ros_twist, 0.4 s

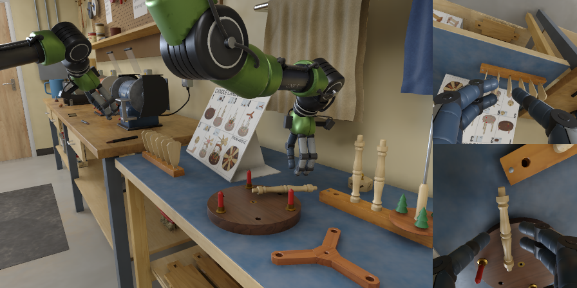R 623 -175 97, -7 4 -100, -54 -84 0, 38, tips 0 -28 146, 12 27 146, -12 27 146. L 359 309 232, 50 3 -87, -1 100 3, 17, tips 0 18 146, 12 -17 146, -12 -17 146. Base. Camera -72 -590 361, 68 69 -24, 71 -70 -3

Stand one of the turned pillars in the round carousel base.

right_twist: {linear: {x: 0.000, y: -0.002, z: -0.003}, angular: {x: 0.00, y: 0.00, z: 0.00}}
right_gripper: {position: 0.038}
right_thumb: {thumb_x: 0.000, thumb_y: 0.000, thumb_z: 0.000}
right_index: {index_x: 0.000, index_y: 0.000, index_z: 0.000}
right_middle: {middle_x: 0.000, middle_y: 0.000, middle_z: 0.000}
left_twist: {linear: {x: 0.000, y: 0.000, z: 0.000}, angular: {x: 0.00, y: 0.00, z: 0.00}}
left_gripper: {position: 0.018}
left_thumb: {thumb_x: 0.000, thumb_y: 0.000, thumb_z: 0.000}
left_index: {index_x: 0.000, index_y: 0.000, index_z: 0.000}
left_middle: {middle_x: 0.000, middle_y: 0.000, middle_z: 0.000}
cmd_vel: {linear: {x: 0.000, y: 0.000}, angular: {z: 0.000}}
